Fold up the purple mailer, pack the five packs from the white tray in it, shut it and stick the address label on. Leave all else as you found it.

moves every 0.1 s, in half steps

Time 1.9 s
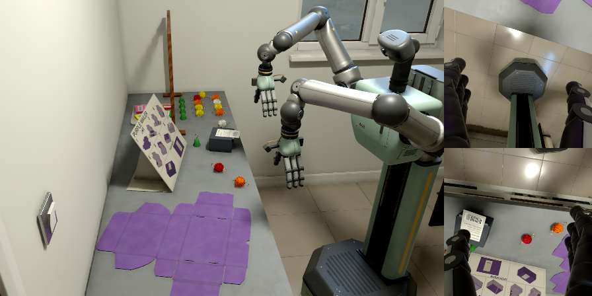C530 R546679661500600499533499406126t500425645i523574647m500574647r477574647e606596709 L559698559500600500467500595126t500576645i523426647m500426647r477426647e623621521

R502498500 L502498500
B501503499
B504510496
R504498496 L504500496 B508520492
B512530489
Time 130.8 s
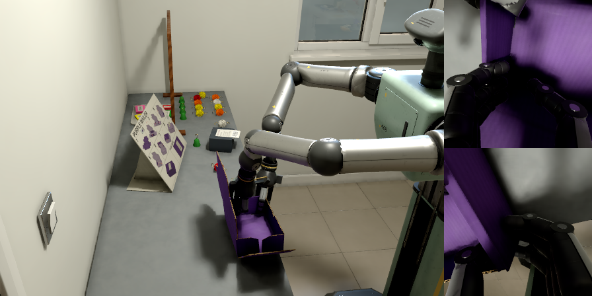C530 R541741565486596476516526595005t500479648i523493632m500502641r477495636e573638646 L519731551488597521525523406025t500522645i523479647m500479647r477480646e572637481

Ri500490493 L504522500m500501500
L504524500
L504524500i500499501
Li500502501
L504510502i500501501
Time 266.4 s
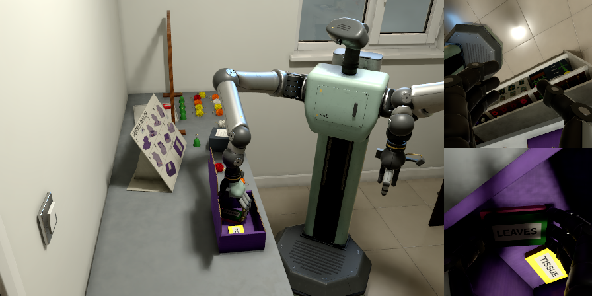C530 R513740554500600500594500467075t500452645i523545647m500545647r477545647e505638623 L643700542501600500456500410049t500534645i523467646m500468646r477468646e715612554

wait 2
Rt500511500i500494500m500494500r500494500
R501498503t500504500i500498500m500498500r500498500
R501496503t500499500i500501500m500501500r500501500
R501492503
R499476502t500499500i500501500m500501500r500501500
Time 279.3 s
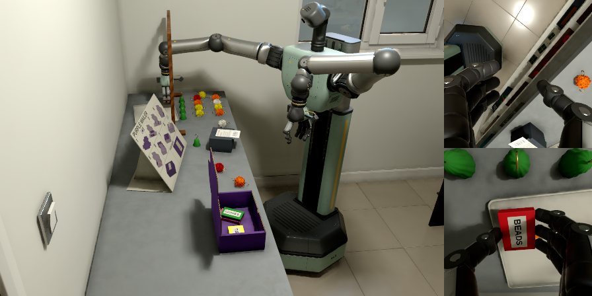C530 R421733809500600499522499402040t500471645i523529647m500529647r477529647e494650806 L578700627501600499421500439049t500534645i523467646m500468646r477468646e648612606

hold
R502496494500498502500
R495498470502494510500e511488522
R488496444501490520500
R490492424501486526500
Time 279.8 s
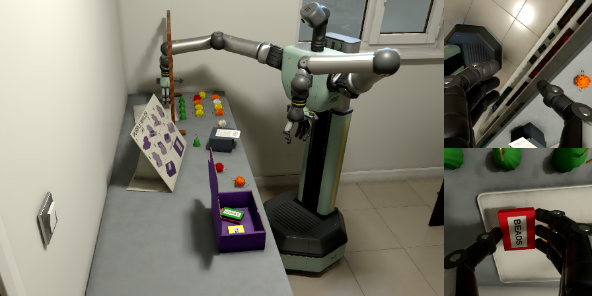C530 R419733802493600500526502404040t500471645i523529647m500529647r477529647e497648812 L578700627501600499421500439049t500534645i523467646m500468646r477468646e648612606

R496486412503484528500
R507478400505482528500
R519472396505480526500
R533468407504482516500
R538466423504486508500
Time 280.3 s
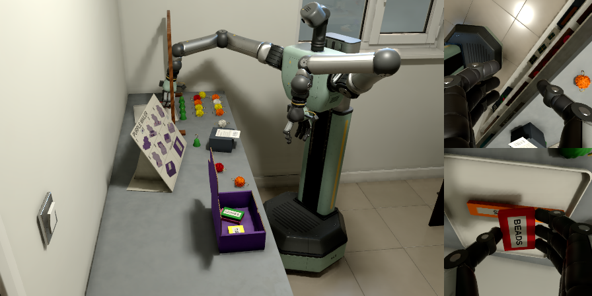C530 R422728777471596501540513409040t500471645i523529647m500529647r477529647e501648820 L578700627501600499421500439049t500534645i523467646m500468646r477468646e648612606

R542466437504488502500e496478488
R545468447504490498500
R551470453502490494500
R555474455502490492500
R559478456502490490500
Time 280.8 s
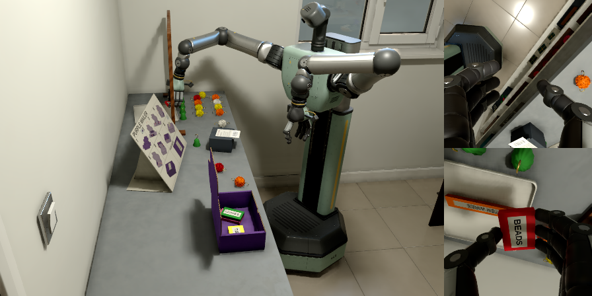C530 R435720763472596501549515414040t500471645i523529647m500529647r477529647e501643817 L578700627501600499421500439049t500534645i523467646m500468646r477468646e647612606

R559484456502490488500
R559488454502488488500
R563492448502488488500e491472470
R570494440502484488500e491462464
R580494428502480486500e489456452
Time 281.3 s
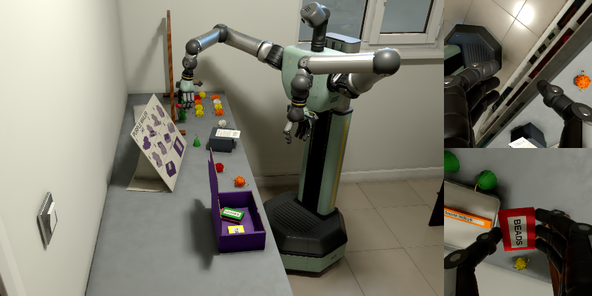C530 R451718749482598502560512421040t500471645i523529647m500529647r477529647e499637811 L578700627501600499421500439049t500534645i523467646m500468646r477468646e647612606

R590498414502476486500e488456442
R592500408502472488500e486464434
R595502405502468488500e484472426
R597502399502466490500e484476416
R593500400502466492500e488476412
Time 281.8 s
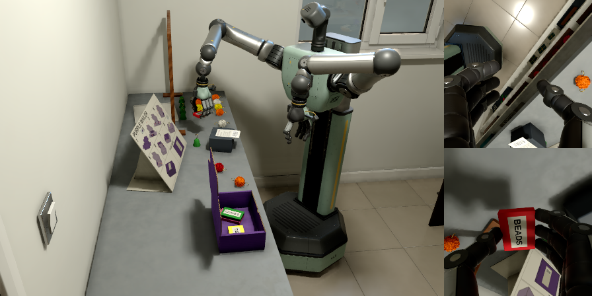C530 R476718725492600502580508440040t500471645i523529647m500529647r477529647e495628793 L578700627501600499421500439049t500534645i523467646m500468646r477468646e647612606

R593500398500464494500
R593500396498462496500
R593500396498462496500
R591498398498464496500e511484392
R589496398498464496500
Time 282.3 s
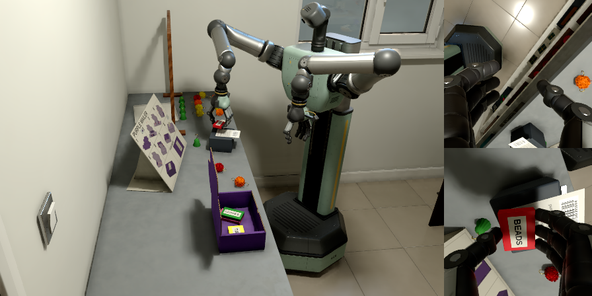C530 R501719697495600501596505471040t500471645i523529647m500529647r477529647e495623766 L578700627501600499421500439049t500534645i523467646m500468646r477468646e648612606

R587494396498464496500
R587494394498464494500
R585494396500468494500e541496389
R579496406500472494500e545498399
R550496441498482498500
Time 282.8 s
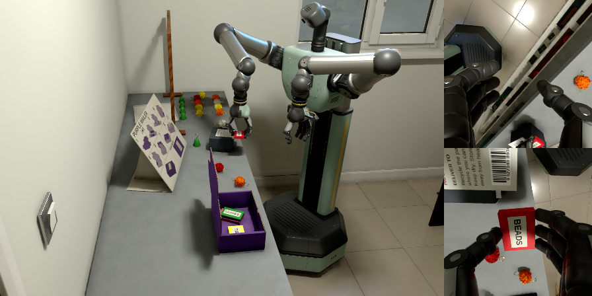C530 R523718669500600501600500501040t500471645i523529647m500529647r477529647e505621737 L578700627500600499421500439049t500534645i523467646m500468646r477468646e648612606

hold
R500498504
hold
hold
hold
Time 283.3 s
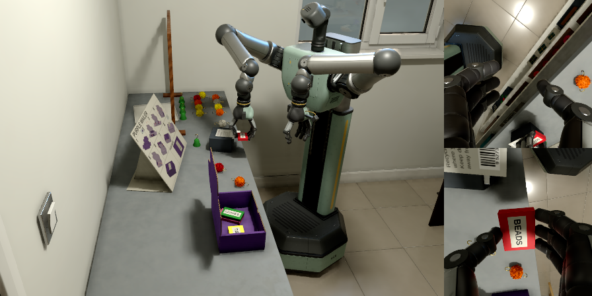C530 R525718666500600500600500504040t500471645i523529647m500529647r477529647e506621734 L578700627500600499421500439049t500534645i523467646m500468646r477468646e648612606

R500500502
R496500504
hold
hold
hold
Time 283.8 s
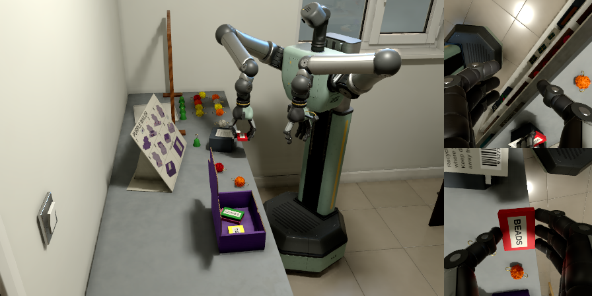C530 R525718666500600500600500504040t500471645i523529647m500529647r477529647e505622735 L578700627500600499421500439049t500534645i523467646m500468646r477468646e648612606

hold
B502502502
B507508508
B514517517
B522526526
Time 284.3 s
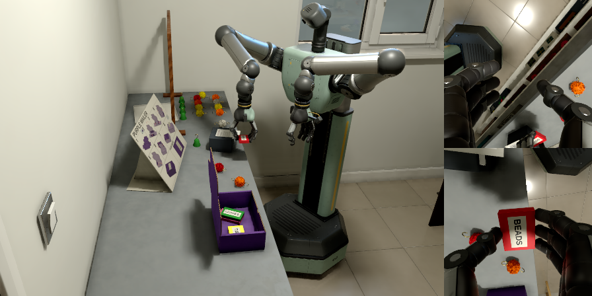C530 R527718658500600499600500508040t500471645i523529647m500529647r477529647e505622727 L581699620501600499423500436049t500534645i523467646m500468646r477468646e650612602

B529534534
R504500494502500500500 B534540541
B537545546
B539549549
B541551551
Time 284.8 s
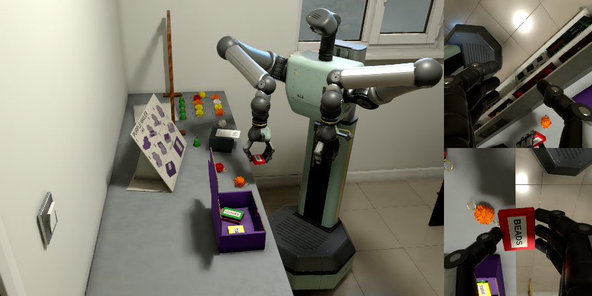C530 R542718611500600500597500524040t500471645i523529647m500529647r477529647e508622680 L602700583501600499434500425049t500534645i523467646m500468646r477468646e671612579

B542552552
B540549549
B537546546
R501498504 B533540541
B528533534
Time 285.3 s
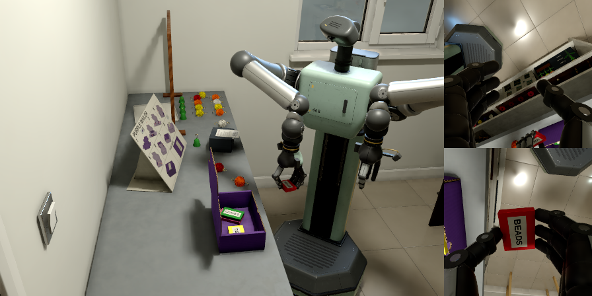C530 R566718566500600500591500540040t500471645i523529647m500529647r477529647e521622627 L630700549500600500449500414049t500534645i523467646m500468646r477468646e700612557

Rt500512497i500492498 B522526526
B514517517
B507509509
hold
hold
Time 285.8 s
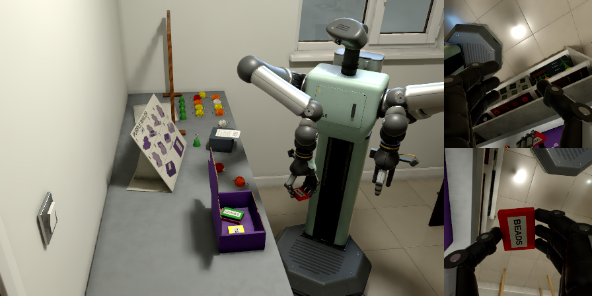C530 R573718556500600500590500544040t500471645i523529647m500529647r477529647e527621611 L637700542500600500452500412049t500534645i523467646m500468646r477468646e709612551

hold
hold
hold
hold
hold
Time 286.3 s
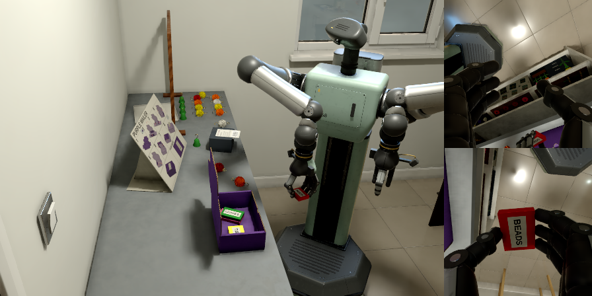C530 R573718556500600500590500544040t500471645i523529647m500529647r477529647e527622611 L638700542501600500452500412049t500534645i523467646m500468646r477468646e709612551

hold
R446496474500512500500
R392496444500524500500
R366496432500528500500
R365496434500526500500
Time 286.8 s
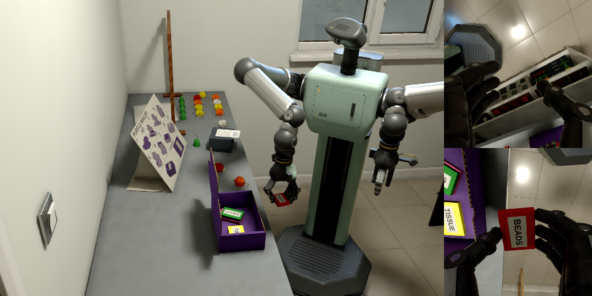C530 R555717546500600500595500531040t500471645i523529647m500529647r477529647e525624612 L637700542501600500452500412049t500534645i523467646m500468646r477468646e709612551

R373494437500522500500e513514482
R376496439499522502500e525520470
R386508446499518502500e532534462
R399526456499514502500
R432550474
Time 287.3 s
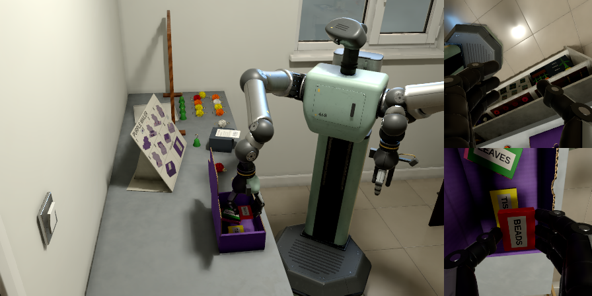C530 R521720529501600500599499513040t500471645i523528647m500529647r477529647e530631604 L637700542501600500452500412049t500534645i523467646m500468646r477468646e709612551

R464568492
R486578502
R495578506e492562489
R502562505e498550490
R501540503e498532495
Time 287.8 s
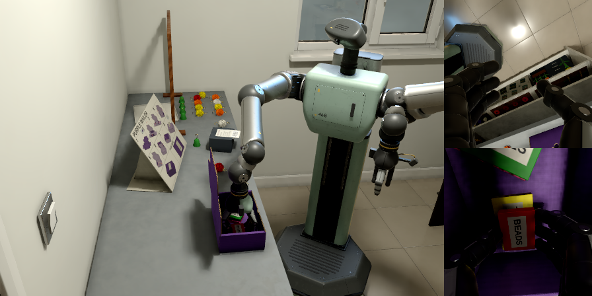C530 R518738529500600500599500513040t500471645i523528647m500529647r477529647e529645601 L637700542501600500452500412049t500534645i523467646m500468646r477468646e709612551

R503518504
hold
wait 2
R501500503t500509498i500494499m500495499r500494499
R501498503t500503500i500498500m500498500r500498500
R500496504t500499500i500501500m500501500r500501500
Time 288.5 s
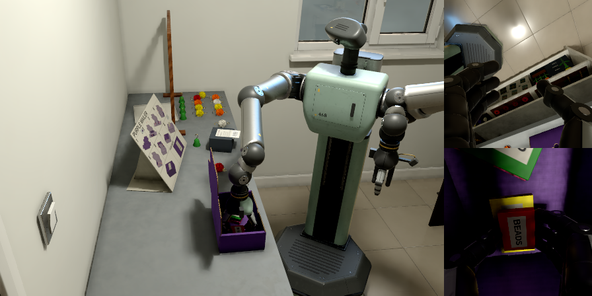C530 R518740528500600500599500514041t500470645i523529647m500529647r477529647e529647601 L637700542501600500452500412049t500534645i523467646m500468646r477468646e709612551

R500492504
R501478503t500499500i500501500m500501500r500501500
R501456503i500501500m500501500r500501500
R505420504t500497500i500503500m500503500r500503500
R508394511500498500500t500494500i500505500m500505500r500505500
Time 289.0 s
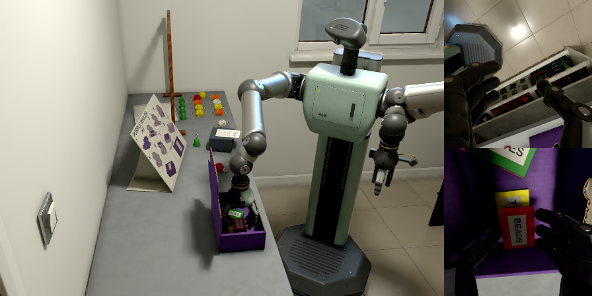C530 R519727529500600500599500514046t500468645i523531647m500531647r477531647e529641602 L637700542501600500452500412049t500534645i523467646m500468646r477468646e709612551

R519406540500488500500
R522438575500476500500t500496500
R508470608500460500500e424448590
R493490632499448502500e419458605
R486502640499442502500e424470612
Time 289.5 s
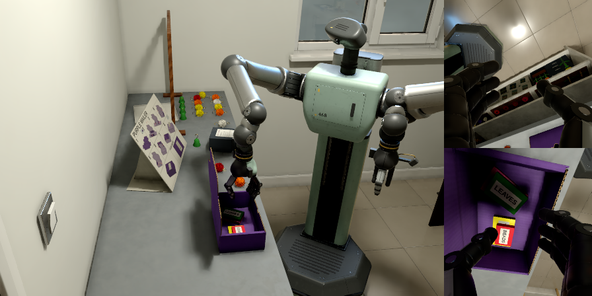C530 R521716550499600499591502540054t500463645i523535647m500535647r477535647e513625623 L637700542501600500452500412049t500534645i523467646m500468646r477468646e709612551

R486502642502438501500
R486502637502440501500
R484502636502442501500
R480502639503444499500e459502622
R479502641503452499500e466514628
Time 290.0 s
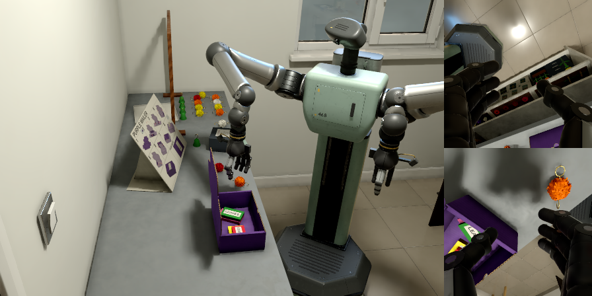C530 R516717592499600499552501585054t500463645i523535647m500535647r477535647e497622656 L637700542501600500452500412049t500534645i523467646m500468646r477468646e709612551

R479502636501472498500e472530628
R483502620501490498500e480538617
R489502574503498499500
hold
hold
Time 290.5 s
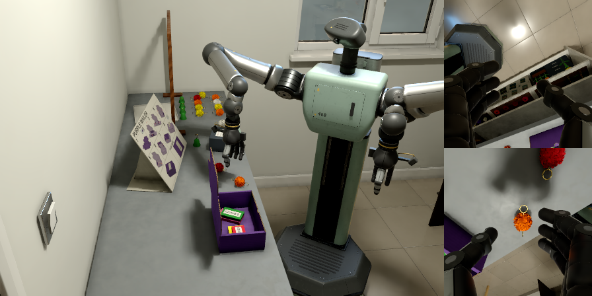C530 R513718612500600499545501589054t500463645i523535647m500535647r477535647e493629681 L637700542501600499452500412049t500534645i523467646m500468646r477468646e709612551

hold
hold
hold
R502498505
R500496504
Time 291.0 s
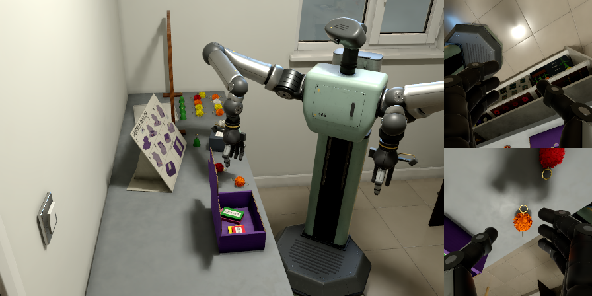C530 R513718612500600500545500589054t500463645i523535647m500535647r477535647e493629680 L637700542501600500452500412049t500534645i523467646m500468646r477468646e709612551

hold
R502498501
hold
hold
B498498498
B493492491
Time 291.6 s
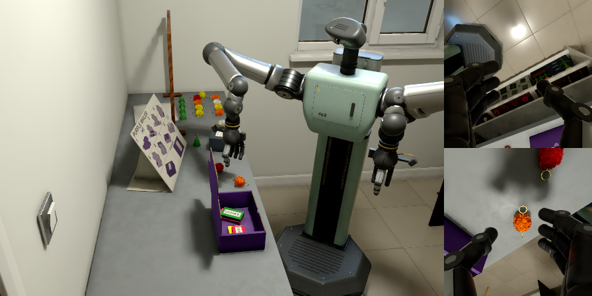C530 R513718612500600500545500589054t500463645i523535647m500535647r477535647e493629681 L637700542501600500452500412049t500534645i523467646m500468646r477468646e709612551

B485483482
B477475473
B469467464
B463462457
B458457452
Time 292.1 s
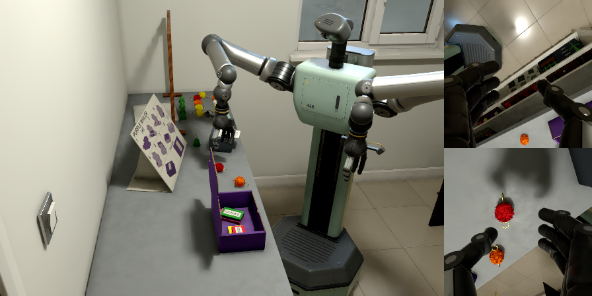C530 R501718651500600500556500583054t500463645i523535647m500535647r477535647e490629716 L615700565501600500441500419049t500534645i523467646m500468646r477468646e691612563

B456455449
B454454447
B454454447
B457456450
B461459454
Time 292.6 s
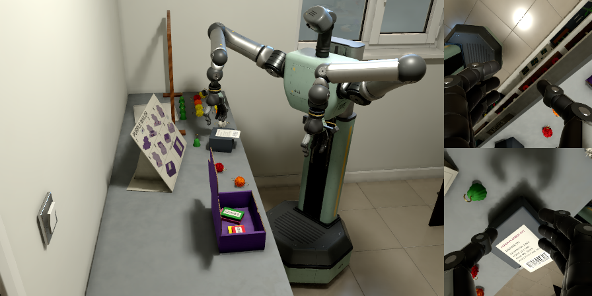C530 R493718711500600499571500570054t500463645i523535647m500535647r477535647e495629777 L588700605501600499426500432049t500534645i523467646m500468646r477468646e662612587

B465464458
B472471466
B478477474
B487486485
B495494493
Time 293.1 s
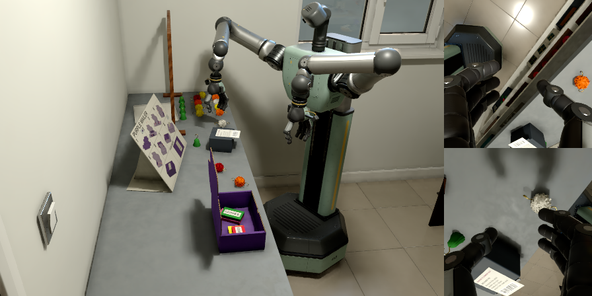C530 R493718741500600499578500563054t500463645i523535647m500535647r477535647e503629811 L578700626501600499420500440049t500534645i523467646m500468646r477468646e647612604

L502502494
hold
hold
hold
hold
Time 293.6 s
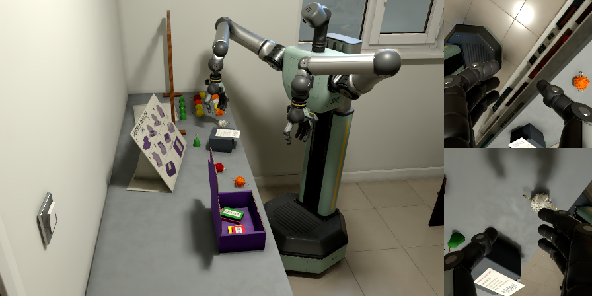C530 R493718741500600500578500563054t500463645i523535647m500535647r477535647e504629812 L578700626500600499420500440049t500534645i523467646m500468646r477468646e647612604

hold
hold
hold
hold
R446496521500510504500t500502500i500498500m500498500r500498500
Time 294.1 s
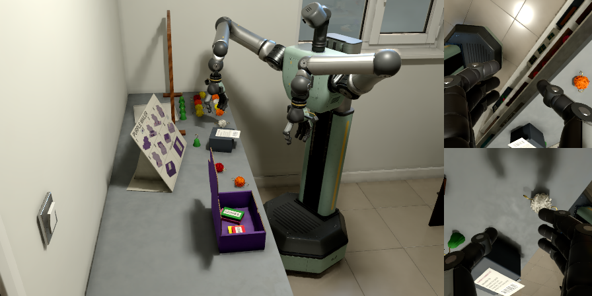C530 R492718741500600500578500562054t500463645i523535647m500535647r477535647e504629812 L578700626500600499420500440049t500534645i523467646m500468646r477468646e647612604

R389496540502522508500t500505500i500495500m500495500r500495500
R371498550502524510500e498508500
R371498548502522514500t500505500i500494500m500494500r500495500e498500496
R383498546502518518500t500505500i500495500m500495500r500495500
R397498542502514520500t500503499i500498499m500498499r500498499
